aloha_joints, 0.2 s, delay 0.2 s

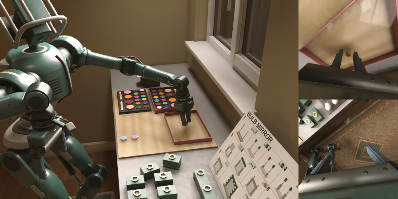R joints 25 100 -5 111 -74 105 -159, 321 -451 319, 0 0 -100, 0 -100 0, 110. L joints 68 27 -69 51 -111 75 -5, 634 241 47, 16 -8 -98, 44 90 0, 32. Torso joints 371. Base. Camera 754 -1053 878, -20 86 -48, 98 21 -3
[1.179, 0.465, -1.204, 0.892, -1.937, 1.307, -0.082, 0.29, 0.445, 1.746, -0.093, 1.939, -1.285, 1.840, -2.782, 1.00, 0.371, 0.000, 0.000, 0.000]

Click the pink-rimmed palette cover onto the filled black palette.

[1.179, 0.465, -1.204, 0.890, -1.937, 1.307, -0.084, 0.08, 0.445, 1.747, -0.093, 1.939, -1.285, 1.840, -2.782, 1.00, 0.371, 0.000, 0.000, 0.000]
